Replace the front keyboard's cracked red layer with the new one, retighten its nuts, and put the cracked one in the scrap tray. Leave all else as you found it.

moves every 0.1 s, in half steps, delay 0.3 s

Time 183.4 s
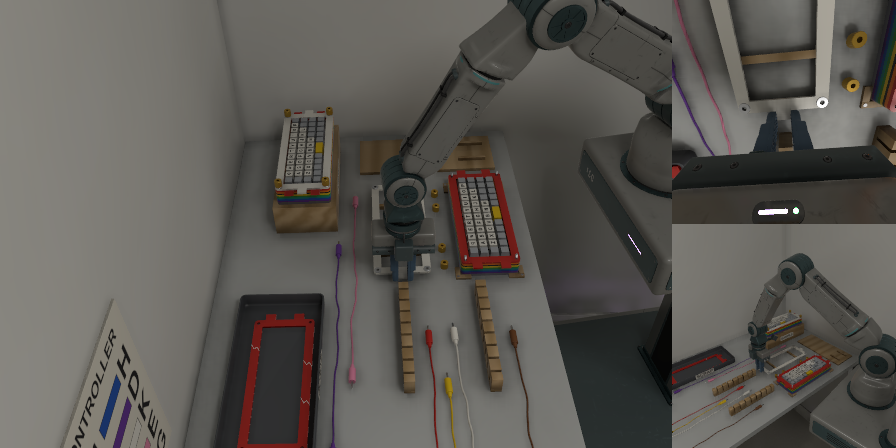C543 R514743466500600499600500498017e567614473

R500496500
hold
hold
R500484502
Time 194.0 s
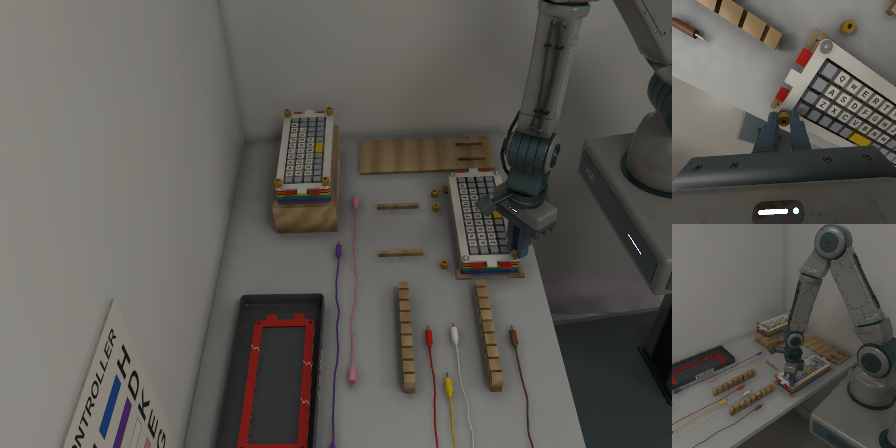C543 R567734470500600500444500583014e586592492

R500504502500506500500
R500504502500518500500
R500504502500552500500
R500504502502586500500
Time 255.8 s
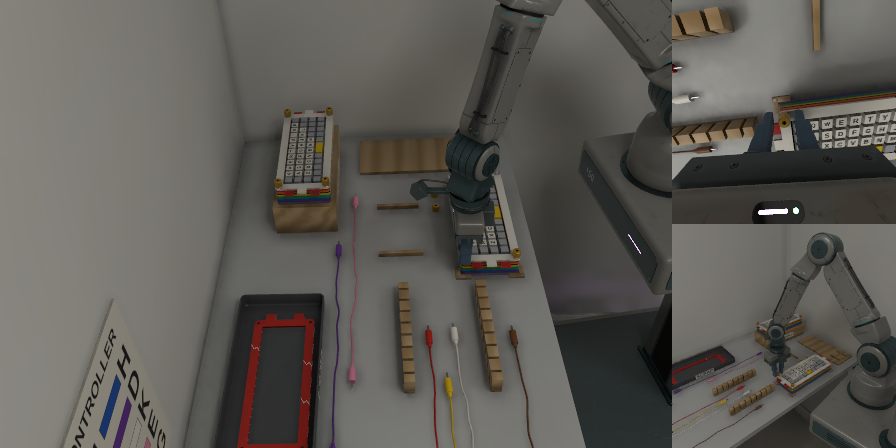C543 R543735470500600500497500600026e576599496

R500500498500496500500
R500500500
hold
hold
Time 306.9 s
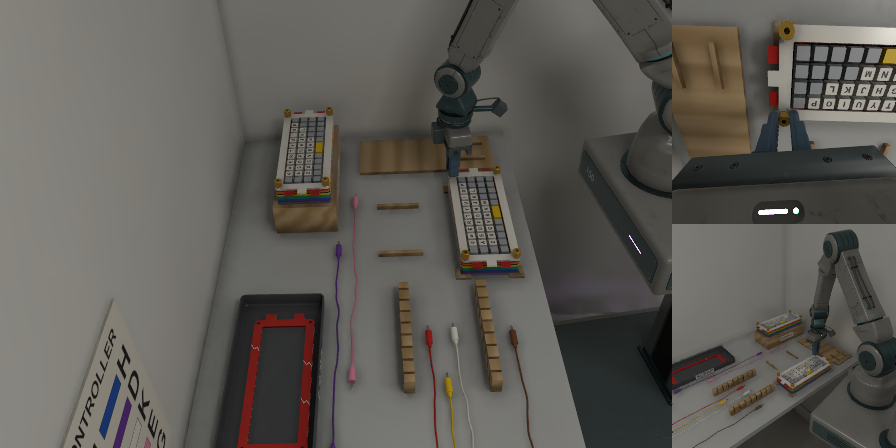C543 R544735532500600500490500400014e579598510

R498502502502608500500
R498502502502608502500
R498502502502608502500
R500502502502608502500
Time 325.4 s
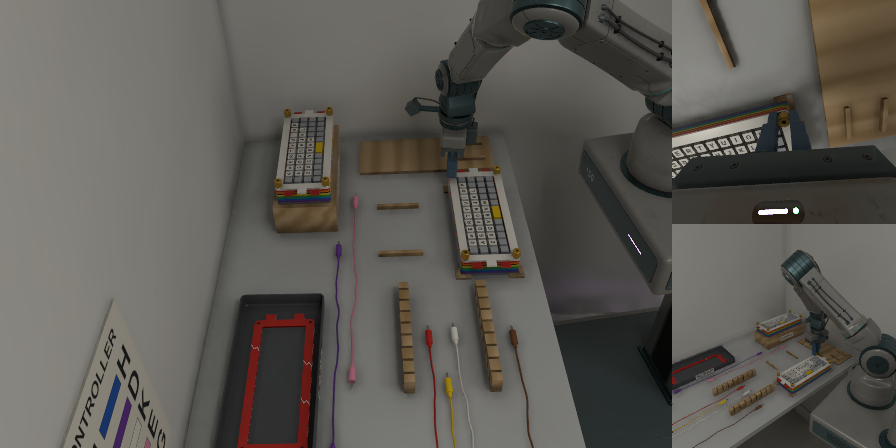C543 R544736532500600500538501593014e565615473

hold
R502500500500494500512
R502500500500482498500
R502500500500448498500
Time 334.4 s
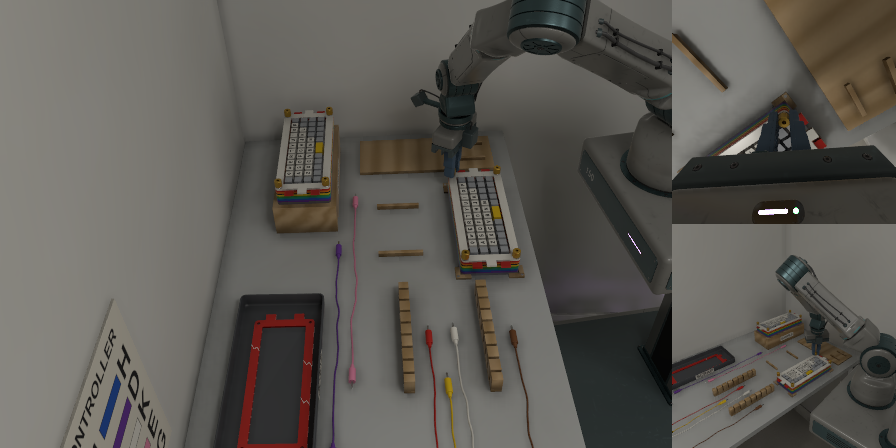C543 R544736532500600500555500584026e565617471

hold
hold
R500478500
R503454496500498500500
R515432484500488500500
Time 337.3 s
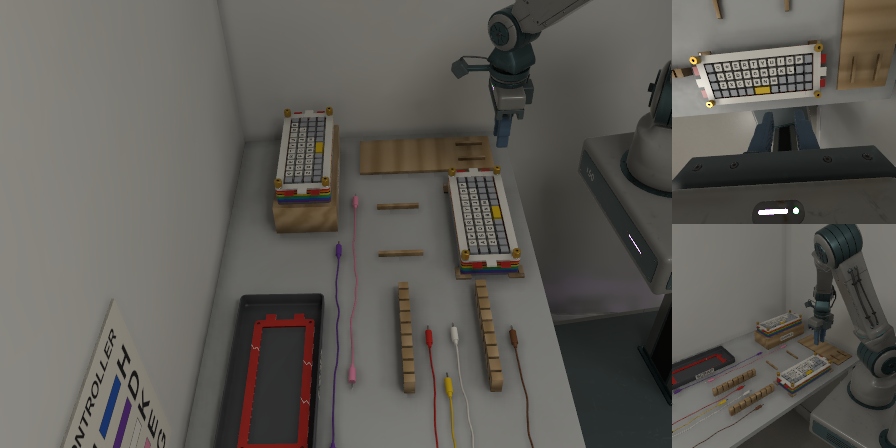C543 R564702513500600500502500600026e610586464

done
